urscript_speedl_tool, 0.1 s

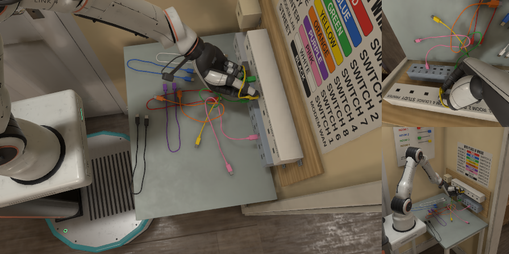R 162 690 338, 89 2 -45, 5 99 15, 0, tips 21 52 177, 24 79 179, 9 64 89, -15 61 80, -31 59 73. Camera 920, -1 95 32, 100 1 0

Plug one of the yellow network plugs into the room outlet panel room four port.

speedl(in_tool([-0.006, -0.004, 0.016, 0.00, 0.00, 0.00]), a=5)
rq_move(255)
set_thumb([0.000, 0.000, 0.000])
set_index([0.000, 0.000, 0.000])
set_middle([0.000, 0.000, 0.000])
set_ring([0.000, 0.000, 0.000])
set_little([0.000, 0.000, 0.000])
